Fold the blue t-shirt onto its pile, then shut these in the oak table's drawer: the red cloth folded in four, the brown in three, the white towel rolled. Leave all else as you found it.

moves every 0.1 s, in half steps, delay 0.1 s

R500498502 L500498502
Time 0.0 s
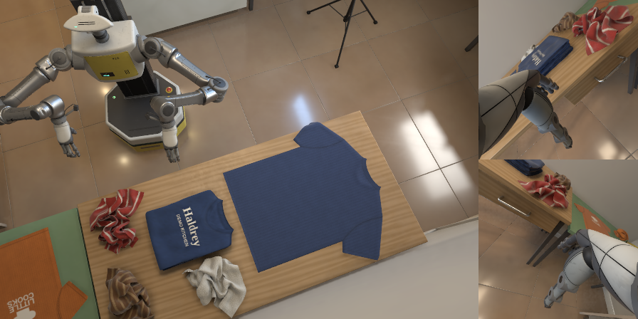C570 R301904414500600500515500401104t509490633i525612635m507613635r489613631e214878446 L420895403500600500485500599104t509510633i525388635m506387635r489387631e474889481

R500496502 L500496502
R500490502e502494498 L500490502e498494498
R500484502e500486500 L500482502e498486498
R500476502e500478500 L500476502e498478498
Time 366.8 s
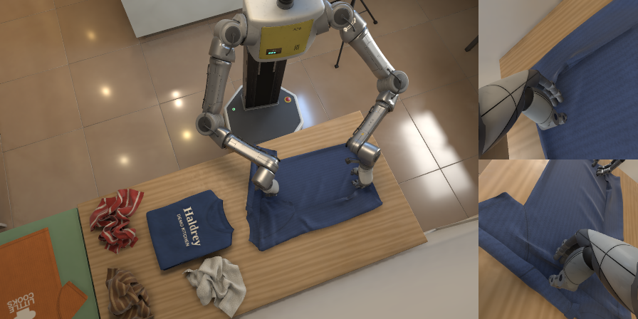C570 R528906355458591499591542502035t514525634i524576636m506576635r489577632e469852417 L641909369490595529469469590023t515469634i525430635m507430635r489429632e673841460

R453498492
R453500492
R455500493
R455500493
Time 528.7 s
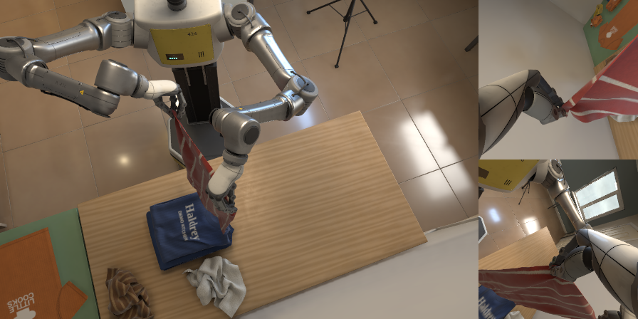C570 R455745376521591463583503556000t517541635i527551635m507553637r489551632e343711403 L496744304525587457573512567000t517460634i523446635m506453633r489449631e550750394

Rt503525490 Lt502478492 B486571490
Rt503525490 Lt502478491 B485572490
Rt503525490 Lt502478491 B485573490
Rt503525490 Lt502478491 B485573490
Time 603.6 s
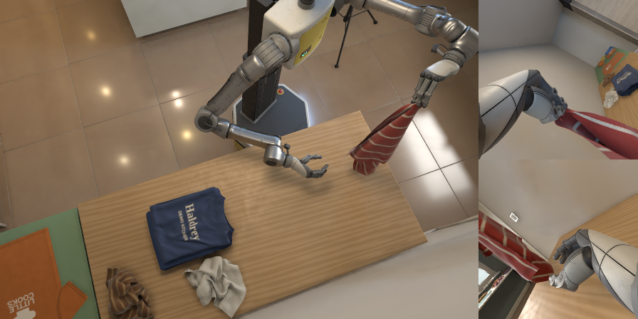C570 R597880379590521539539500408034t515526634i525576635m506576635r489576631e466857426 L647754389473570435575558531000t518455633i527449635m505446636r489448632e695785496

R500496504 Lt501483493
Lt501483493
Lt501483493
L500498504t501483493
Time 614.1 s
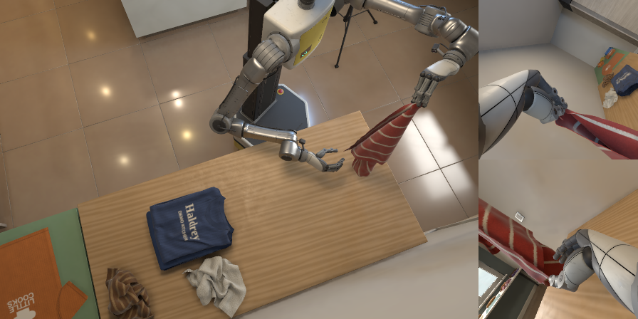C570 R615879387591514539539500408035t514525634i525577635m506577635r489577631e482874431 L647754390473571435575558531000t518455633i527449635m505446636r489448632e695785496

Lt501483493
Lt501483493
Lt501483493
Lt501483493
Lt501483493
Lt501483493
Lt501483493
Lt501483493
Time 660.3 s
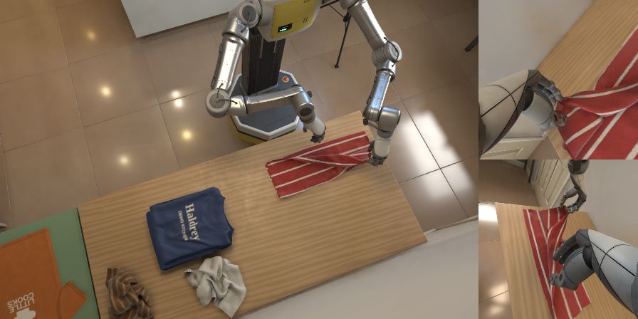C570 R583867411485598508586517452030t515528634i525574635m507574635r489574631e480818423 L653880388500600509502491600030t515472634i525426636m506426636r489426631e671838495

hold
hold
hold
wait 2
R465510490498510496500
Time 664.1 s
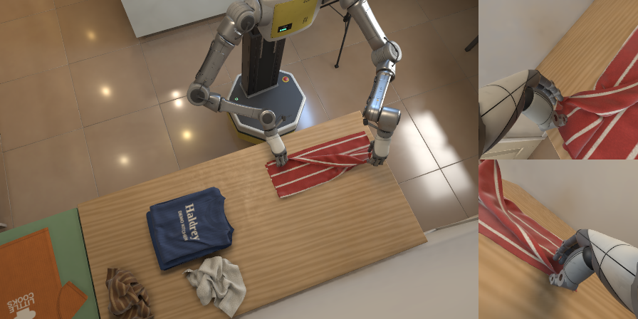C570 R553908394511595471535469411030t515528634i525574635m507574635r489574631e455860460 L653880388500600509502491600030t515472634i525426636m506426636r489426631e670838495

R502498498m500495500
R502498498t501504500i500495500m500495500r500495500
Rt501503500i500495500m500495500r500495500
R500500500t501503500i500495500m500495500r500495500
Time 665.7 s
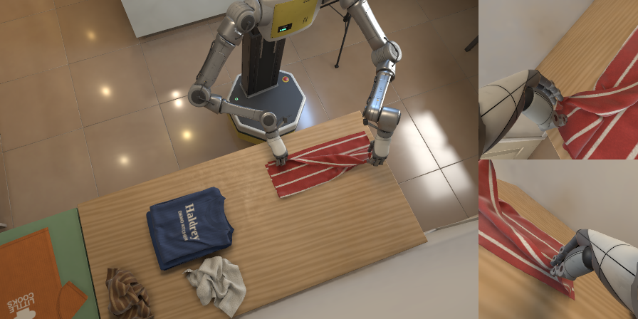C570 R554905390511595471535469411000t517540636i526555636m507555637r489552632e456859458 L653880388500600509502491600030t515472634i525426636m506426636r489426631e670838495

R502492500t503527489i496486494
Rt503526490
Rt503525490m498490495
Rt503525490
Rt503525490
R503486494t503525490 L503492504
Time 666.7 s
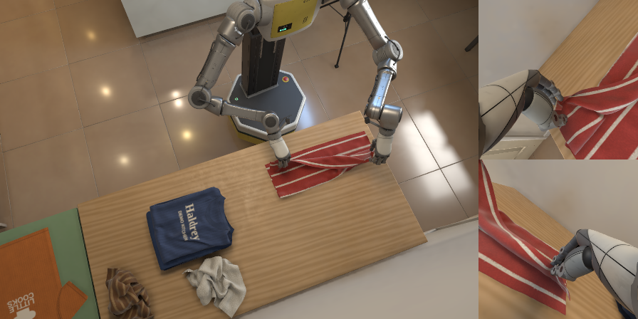C570 R556895383510596474536472411000t517542635i525553635m507554637r489552631e459850448 L656875388501600506499494600030t515472634i525426636m506426636r489426631e673837497

R513432459508498503500t503525490 L519464508494494501500
R513434459508498503500t503525490 L519464508494496499500e517484506
R515432459506498503500t503525490 L519464506494496499500
R515440457504498502500t503525490e525452459 L518466504496494500500
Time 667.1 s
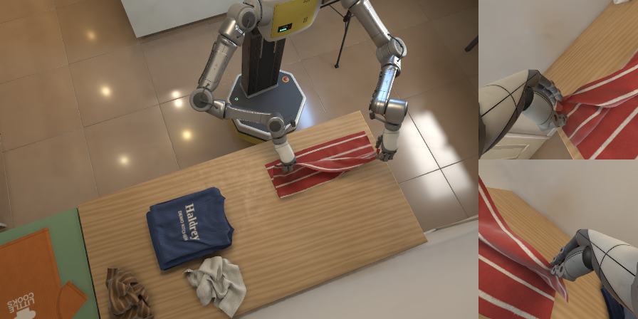C570 R559882375509597479538477410000t517542635i525553635m507554637r489552631e462843441 L659869389500600502495498600030t515472634i525426636m506426636r489426631e676835499

R515456456504498502500t503525490 L516474502496494500500
R516466454504498502500t503525490 L514478498494496499500
R517470456504498500500t503525490 L516480498494498499500
R517470456504498500500t503525490 L516480498494498501500
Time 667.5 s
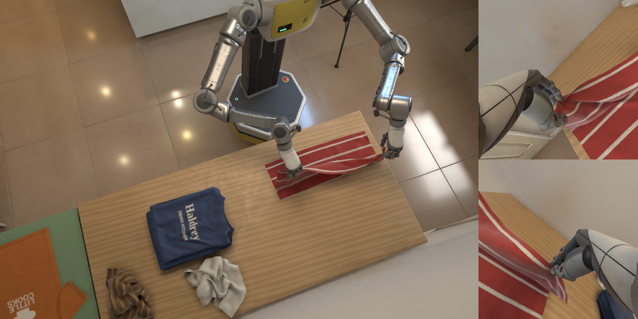C570 R562872365507598483539481410000t517542635i525553635m507554637r489552631e467834434 L663863389501600498491502600030t515472634i525426636m506426636r489426631e678834500

R516472454504498502500t503525490 L516480498494496501500
R516472454502498502500t503525490 L516480498494496499500
R517470456502498500500t503525490 L514480498494496499500
R515478457502498500500t503525490 L513488493494498499500
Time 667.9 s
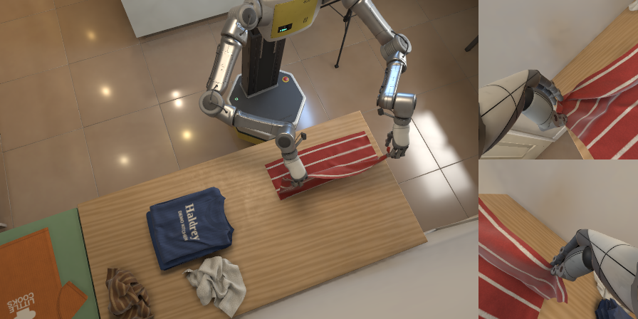C570 R566867354506599486541485410000t517542635i525553635m507554637r489552631e475829428 L667859387501600493489507599030t515472634i525426636m506426636r489426631e680833501

R512498465498498500500t503525490 L512508483492500499500
R511514471494500499500t503525490 L509522475492500499500
R510518471494500497500t503525490 L509528473492500499500
R510518471494500497500t503525490 L509526473490500497500
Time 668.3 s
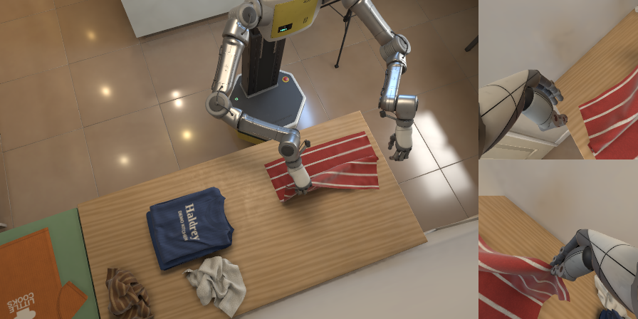C570 R569867345507599486542484411000t517542635i525553636m507554637r489552631e483828426 L670861382501599488488512599030t515472634i525426636m506426636r489426631e677834499

R509518473494500497500t503525490 L509528475490498499500
R511518473494500497500t503525490 L511528477492498499500
R511516473494500499500t503525490e533506496 L511526475492500499500
R509512479t503525490e529502495 L507520479492500499500
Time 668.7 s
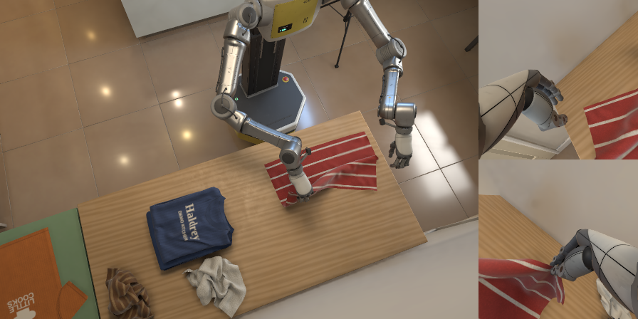C570 R572871337508598483542481411000t517542635i525553635m507554637r489552631e488830425 L672867376502598482488518598030t515472634i525426636m506426636r489426631e673836497

R503506490t503525490e518504498 L503510492
R500500500498500498500t503525490e510504499
Rt503525490
R500496504498500500500t503525490 L500496504
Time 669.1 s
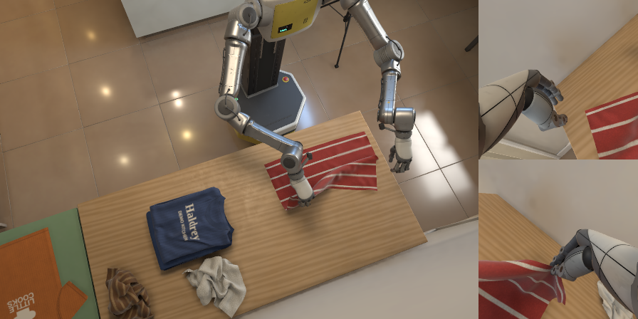C570 R573873335509598482542480411000t517542635i525553635m507554637r489552631e489830425 L673870373502598480488520597030t515472634i525426636m506426636r489426631e673837496

R500498504t503525490
Rt503525490
Rt503525490
Rt503525490
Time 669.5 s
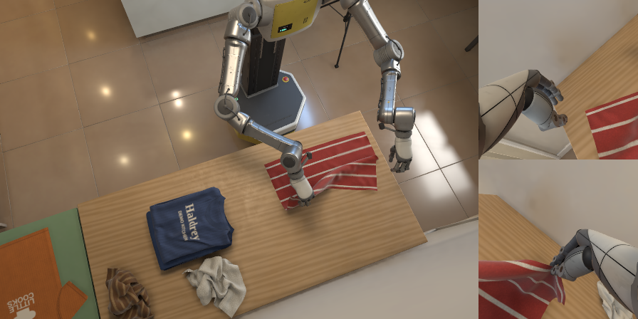C570 R573873335509598481542479412000t517542635i525553635m507554637r489552631e489831425 L673870373502598480488520597030t515472634i525426636m506426636r489426631e672837496

R498496504t503525490 L500494504
Rt503525490
Rt503525490
Rt503525490
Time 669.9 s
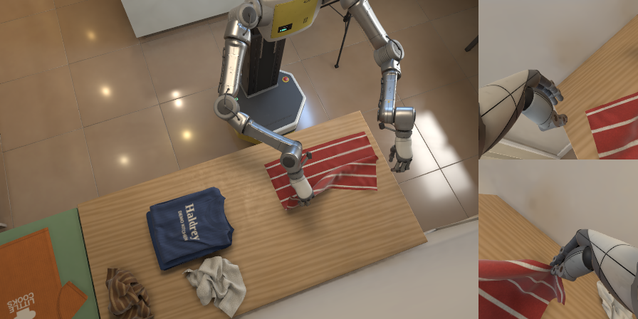C570 R572873335509598481542479412000t517542635i525553635m507554637r489552631e489831425 L673869373502598480488521597030t515472634i525426636m506426636r489426631e673837496

Rt503525490
Rt503525490
R499496506t503525490 L499498506 B501500500
R501496510t503525490 L499498510 B503500500
R501498512t503525490 L498498514 B505499499
R500500516t503525490 L500498518 B507499499
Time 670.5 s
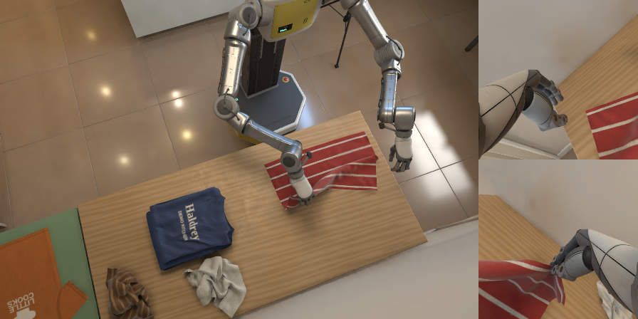C570 R573872335509598481542479412000t517542635i525553635m507554637r489552631e489831425 L673869374503598479488521597030t515472634i525426636m506426636r489426631e673837496

R498500520t503525490 L497498522 B509499499
R499498524t503525490 L499498526 B511499498
R501496526500498500500t503525490 L498500530 B512499498
R499498528t503525490 L496498532500498500500 B513499498
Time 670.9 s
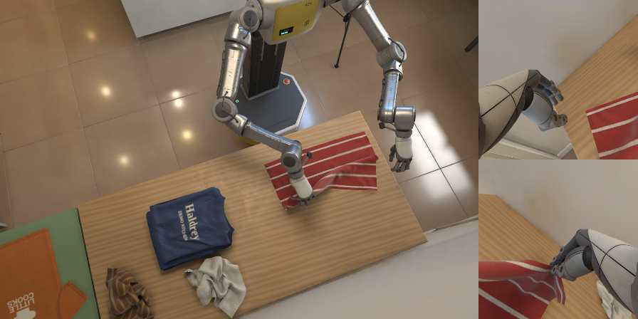C570 R573873335509598481541479412000t517542635i525553635m507554637r489552631e487832422 L673869373502598479488521597030t515472634i525426636m506426636r489426631e677839496

R498498532t503525490 L498498536 B514499497
R498496532t503525490 L498498536 B515498497
R498498532500498500500t503525490 L496500536 B516498498
R498500532t503525490 L496498536 B516499498
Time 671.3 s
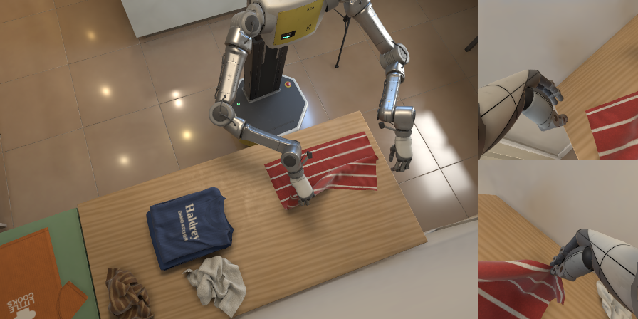C570 R573872336509598480541479412000t517542635i525553635m507554637r489552631e484833419 L673869374503598479488521597030t515472634i525426636m506426636r489426631e681843495

R500498532t503525490 L498500536500498500500 B515499497
R500498532t503525490 L498498534 B515498497
R496498530502498500500t503525490 L498498534 B514498498
R497498524t503525490e492496501 L496498530e512498516 B512499498
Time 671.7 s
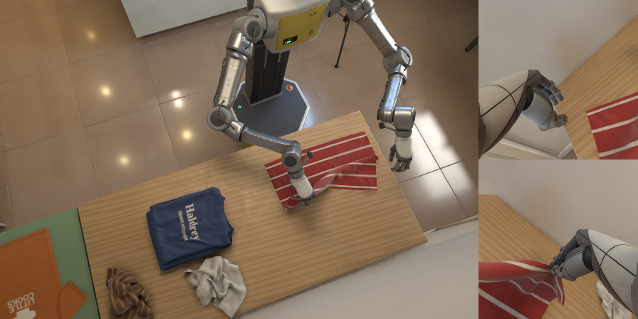C570 R573873336509598481541479412000t517542635i525553635m507554637r489552631e481835414 L673869374503598479488522597030t515472634i525426636m506426636r489426631e686846494

R499498524t503525490e494496501 L497498526 B511499498
R499498522t503525490 L499496524 B510499499
R500498518t503525490 L498498518 B508499499
R499498512t503525490 L498500514502498500500 B505500499
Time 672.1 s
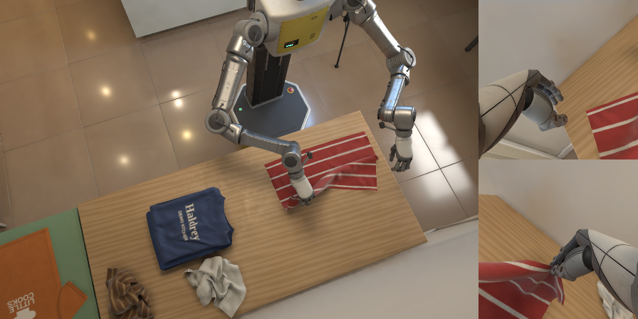C570 R573873335509598481542479411000t517542635i525553635m507554637r489552631e480835411 L673869374503598479488521597030t515472634i525426636m506426636r489426631e690846493

R499496508t503525490 L499498510 B503500499
R499496506t503525490 L499496506500500500500
Rt503525490
Rt503525490 L500498502
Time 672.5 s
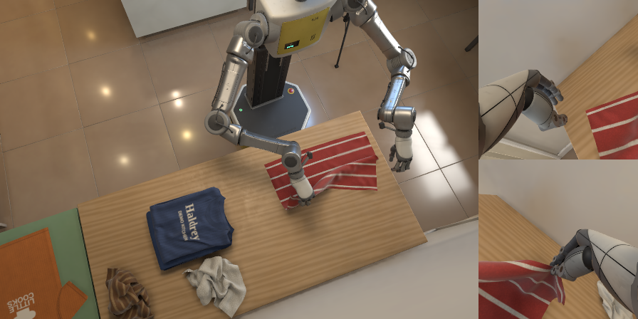C570 R573873335509598481541479411000t517542635i525553635m507554637r489552631e479835410 L673869374503598479488521597030t515472634i525426636m506426636r489426631e691847492

Rt503525490
Rt503525490
Rt503525490
Rt503525490
Rt503525490
Rt503525490
Rt503525490
Rt503525490
Rt503525490
Rt503525490
Rt503525490
Rt503525490 L495512495504502500500t500498500i500502500m500501500r500501500
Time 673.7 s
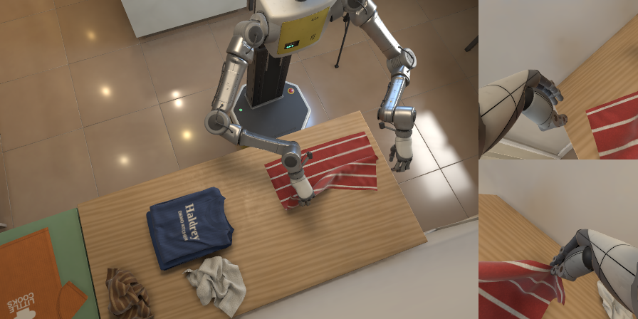C570 R573873335509598481541479411000t517542635i525553635m507554637r489552631e479835410 L673869374503598480488521597030t515472634i525426636m506426636r489426631e691847492

Rt503525490 L484544480510508501500t500493499i500504499m500502499
Rt503525490 L476570467516514500500t500499500i500501500m500501500
Rt503525490 L474578463518516500500
Rt503525490 L472576464516516500500
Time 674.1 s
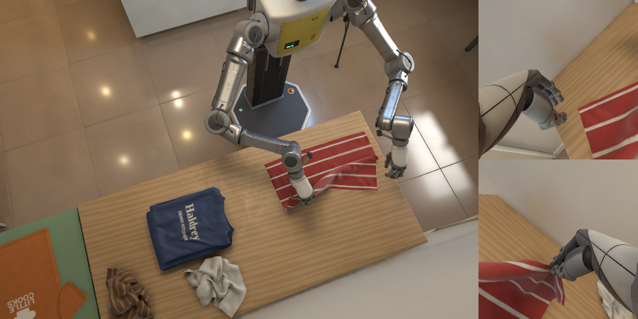C570 R573873335509598481541479411000t517542635i525553635m507554637r489552631e479835410 L669881368501599489495511599025t515469634i525428635m506427635r489427631e687846487

Rt503525490 L474574465516516500500
Rt503525490 L479558473514512502500
Rt503525490 L489528489
Rt503525490
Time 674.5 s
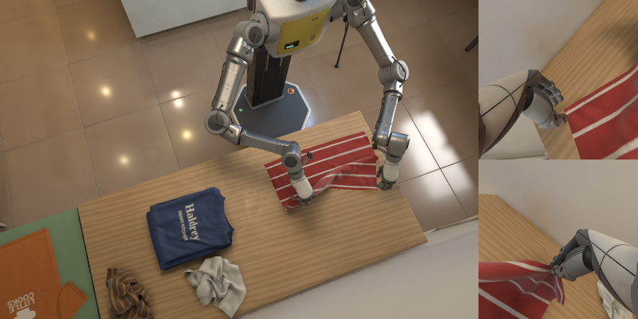C570 R573873335509598481541479411000t517542635i525553635m507554637r489552631e479835410 L664895362499600500505500600027t515471634i525427635m506427636r489427631e678845476

Rt503525490
Rt503525490
Rt503525490 L500498502
Rt503525490
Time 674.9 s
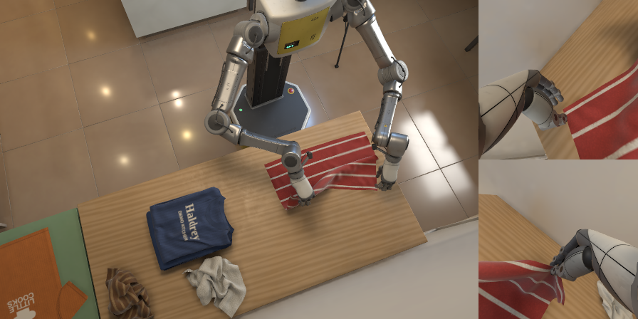C570 R573873335509598481541479411000t517542635i525553635m507554637r489552631e479835410 L665895362500600500505500600027t515471634i525427635m506427636r489427631e678845475

Rt503525490 L498500500
Rt503525490
Rt503525490
Rt503525490
Rt503525490
Rt503525490 L502500502
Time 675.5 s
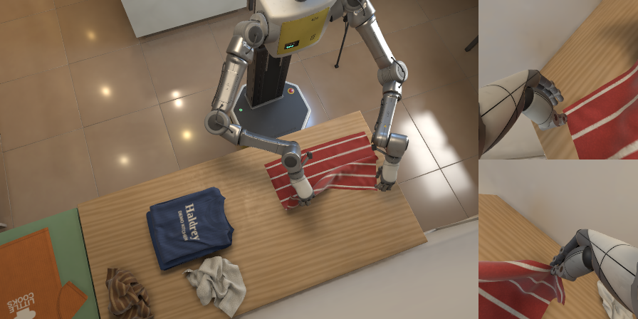C570 R573873335509598481541479411000t517542635i525553635m507554637r489552631e479835410 L664896362500600500505500600027t515471634i525427635m506427636r489427631e677845475

Rt503525490 L502520500498500500500
Rt503525490 L502542498496500500500
Rt503525490 L504554498496500500500
Rt503525490 L504552497496500500500
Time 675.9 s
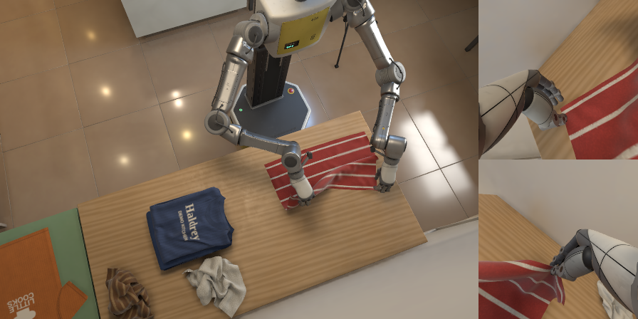C570 R573873335509598481541479411000t517542635i525553635m507554637r489552631e479835410 L665902361500600498505502600027t515471634i525427635m506427636r489427631e676847475

Rt503525490 L502538500496500500500
Rt503525490 L500520502
Rt503525490 L500512504
Rt503525490 L500510504i500502500m500502500r500501500
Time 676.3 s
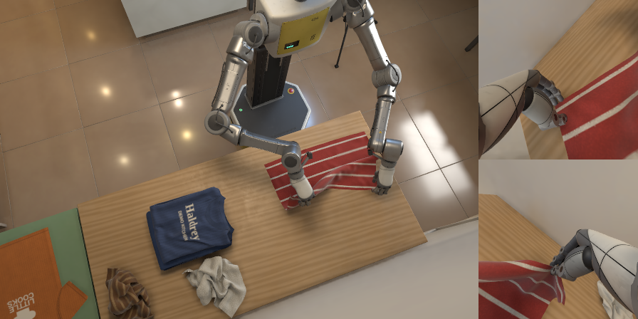C570 R573873335509598481541479411000t517542635i525553635m507554637r489552631e479835410 L665910360500600497505503600027t515471634i525427635m506427636r489427631e672850475

Rt503525490 L500506504t501496500i500505500m500505500r500504500
Rt503525490 Li500505500m500505500
Rt503525490 L502504504i500505500m500506500r500505500
Rt503525490 L502504504t501496500i500506500m500506500r500505500
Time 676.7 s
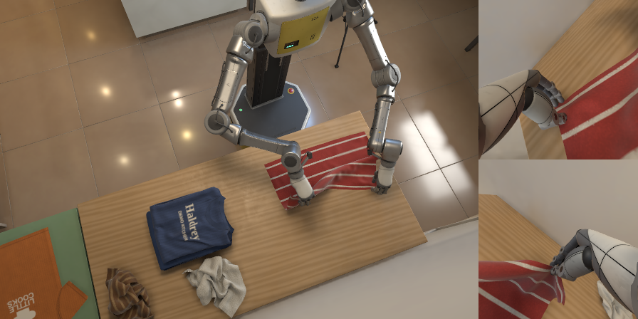C570 R573873336509598481541479411000t517542635i525553635m507554637r489552631e479835410 L665910360500600497505503600021t515469634i525432636m506432636r489430631e672851475

Rt503525490 L501504506m500506500
Rt503525490 Lt501496501i500506500m500506500r500505500
Rt503525490 L499504506t501496500i500506499m500506499r500505500
Rt503525490 Lt501495500i500506500m500506500r500505500
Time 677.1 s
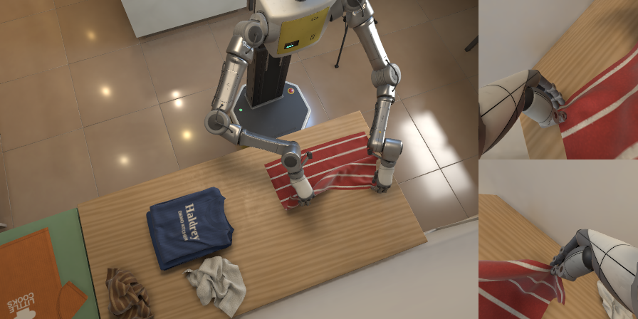C570 R573873335509598481541479411000t517542635i525553635m507554637r489552631e479835410 L665910361500600497505503600011t516466635i525438636m506438636r489436631e672851475

Rt503525490 L499506506t501494500i500506500m500506500r500505500
Rt503525490 Li500505500m500505500r500505500
Rt503525490 L501506506t501494500i500506499m500506499r500505500
Rt503525490 L501506506t501493500i500505499m500505500r500505500
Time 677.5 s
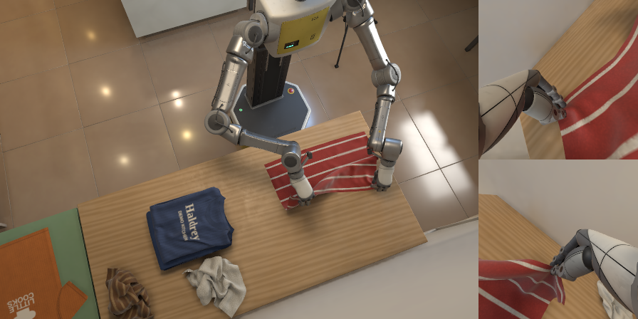C570 R573873336509598481541479411000t517542635i525553635m507554637r489552631e479835410 L665910361500600496505503600001t516462635i525445636m506445636r489442631e672851476

Rt503525490 Lt501490497i499504498m500503498r500506500
Rt503525490 L502504504t502482494i497509497m499507497
Rt503525490 L502492504t503473489i496513494m499510495
Rt503525490 L503474504t503474490
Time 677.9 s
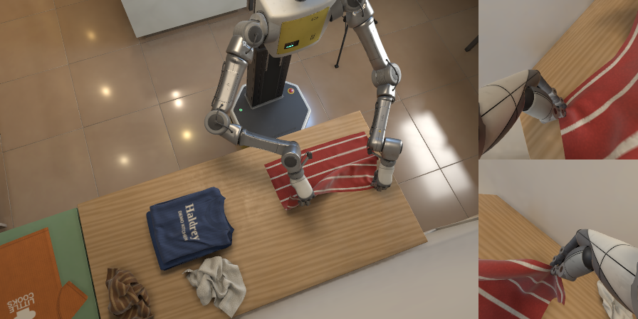C570 R573873335509598481541479411000t517542635i525553635m507554637r489552631e479835410 L665910361500600497505503600000t517458635i524449635m506446636r489448631e673851476

Rt503525490 L503460504t502478491
Rt503525490 L502458504t502479491
Rt503525490 L502472504t502479491
Rt503525490 L500488504t502479491
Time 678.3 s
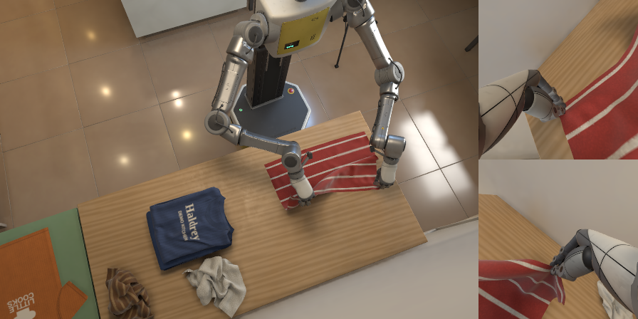C570 R573873336509598481541479411000t517542635i525553635m507554637r489552631e479835410 L666903362500600496505504600000t518455634i524447635m506450635r489449631e676849477

Rt503525490 Lt502479491
Rt503525490 Lt501486495i499507497m500499499r500496500
Rt503525490 Lt501486495
Rt503525490 Lt501490497i499505498m500499499
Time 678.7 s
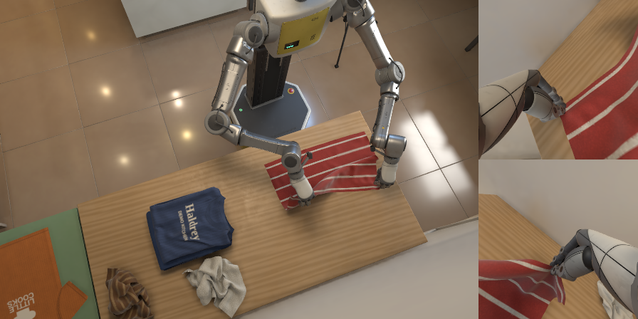C570 R573873335509598481541480411000t517542635i525553635m507554637r489552631e479835410 L666902362500600497505503600000t518455634i524446636m506449635r489447631e676849477

Rt503525490 Lt501497499i500502499m500499500
Rt503525490 L502496504t500499499i500501499m500499500
Rt503525490
Rt503525490
Rt503525490
